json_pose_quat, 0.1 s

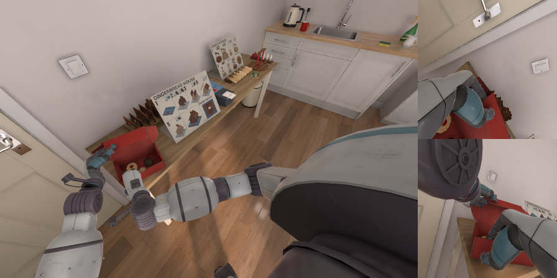R 610 67 832, 57 18 -80, 81 -28 51, 13, tips 21 35 153, 23 81 155, 9 55 93. L 736 63 959, 53 -85 3, -79 -48 38, 0, tips 26 -45 152, 25 -70 153, 9 -54 83. Base. Camera 134 -47 1508, 53 -38 -76, -58 -81 0
{"right": {"position": [0.610, 0.067, 0.832], "rotation": [0.113, 0.745, 0.588, 0.294], "gripper": 0.013, "thumb": [0.021, 0.035, 0.153], "index": [0.023, 0.081, 0.155], "middle": [0.009, 0.055, 0.093]}, "left": {"position": [0.736, 0.063, 0.959], "rotation": [0.463, 0.663, -0.212, 0.549], "gripper": 0.000, "thumb": [0.026, -0.045, 0.152], "index": [0.025, -0.070, 0.153], "middle": [0.009, -0.054, 0.083]}, "base": [0.000, 0.000, 0.000]}

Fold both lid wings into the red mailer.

{"right": {"position": [0.610, 0.068, 0.832], "gripper": 0.012, "index": [0.023, 0.079, 0.155]}, "left": {"position": [0.736, 0.065, 0.967], "rotation": [0.528, 0.686, -0.146, 0.479], "thumb": [0.025, -0.042, 0.152], "index": [0.025, -0.071, 0.152], "middle": [0.009, -0.054, 0.084]}}
